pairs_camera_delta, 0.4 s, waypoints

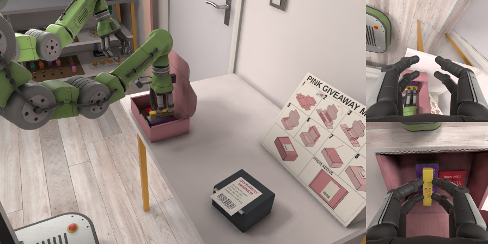R -77 -42 1140, -2 82 57, -42 -53 74, 14, tips 19 -13 147, 18 17 146, -18 15 146, -18 -14 146. L -267 -285 1336, 33 85 41, 66 -52 54, 31, tips 18 24 146, 18 -23 147, -18 -24 146, -18 24 146. Base. Camera 1434, 2 -82 -58

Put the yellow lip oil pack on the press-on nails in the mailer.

R: position x=+0 y=+10 z=+8 rotation rx=+0.3 ry=+0.1 rz=-0.1 grip=+2 thumb thumb_x=+0 thumb_y=-1 thumb_z=+0 index index_x=+0 index_y=+1 index_z=+0 middle middle_x=+0 middle_y=+1 middle_z=+0 ring ring_x=+0 ring_y=-1 ring_z=+0 | L: position x=+0 y=+0 z=-1 grip=-1 thumb thumb_x=+0 thumb_y=-1 thumb_z=+0 index index_x=+0 index_y=+0 index_z=+0 middle middle_x=+0 middle_y=-1 middle_z=+0 ring ring_x=+0 ring_y=+0 ring_z=+0 | base forward=+0 left=+0 turn_left=+0.0
